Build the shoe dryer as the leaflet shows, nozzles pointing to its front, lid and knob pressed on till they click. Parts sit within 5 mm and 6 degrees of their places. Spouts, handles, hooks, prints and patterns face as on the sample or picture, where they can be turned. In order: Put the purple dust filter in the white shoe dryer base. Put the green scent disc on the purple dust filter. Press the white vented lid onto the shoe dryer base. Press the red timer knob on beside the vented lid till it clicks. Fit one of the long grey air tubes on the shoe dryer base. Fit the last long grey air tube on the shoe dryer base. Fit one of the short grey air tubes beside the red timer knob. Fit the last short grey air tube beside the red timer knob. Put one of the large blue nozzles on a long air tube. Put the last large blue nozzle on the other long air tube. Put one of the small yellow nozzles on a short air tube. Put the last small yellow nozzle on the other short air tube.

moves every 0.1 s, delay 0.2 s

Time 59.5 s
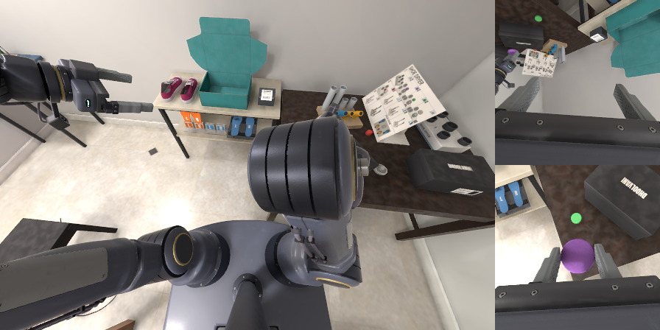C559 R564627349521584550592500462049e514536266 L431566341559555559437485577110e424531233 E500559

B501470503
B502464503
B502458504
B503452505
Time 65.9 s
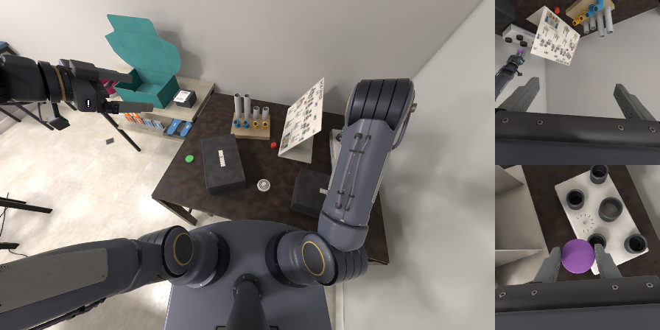C559 R623656375528585546586500449049e561552310 L431566341559555559438485577110e423531233 E500559

R546524520500504500500
R545525519500504500500
R543527519500504500500
R539527517501504500500
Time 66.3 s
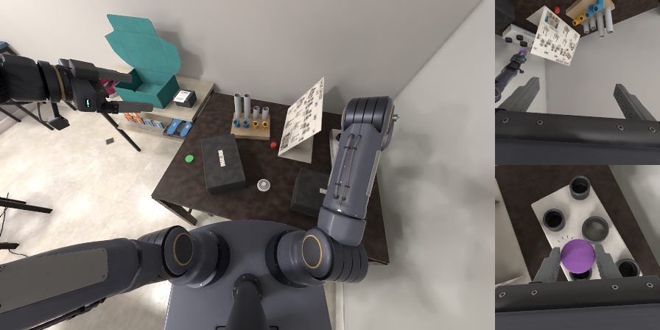C559 R643667384530585544583500444049e571569321 L431565341559555559438485577110e423532232 E500559

R526524512501503500500
R514519506500502499500
R505510503500501499500
hold
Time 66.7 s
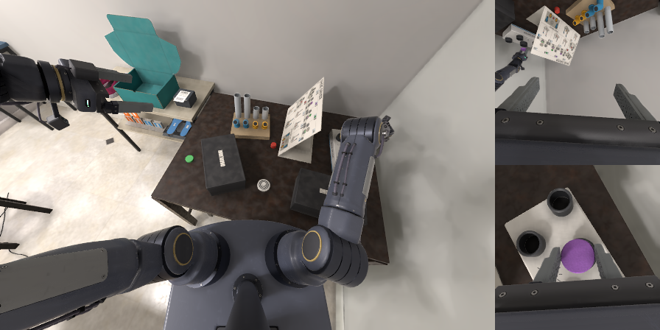C559 R657678390532585543580501439049e581589325 L431565340559555559438485577110e423532232 E500559

R499499500
hold
hold
R499503499
R499508498
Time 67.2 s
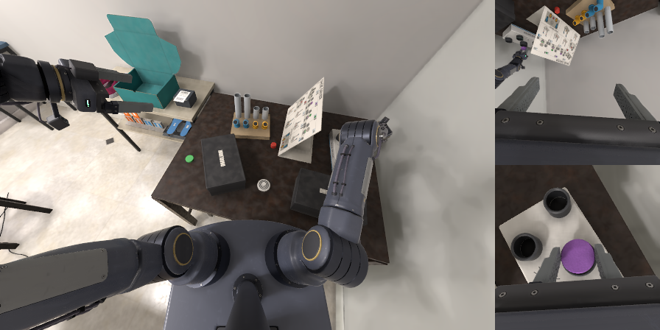C559 R658679390533584542579500439049e583593326 L431565340559555559438485577110e423532232 E500559

R499511498
R499509499500500501500
R499508499
R500507498500500500500
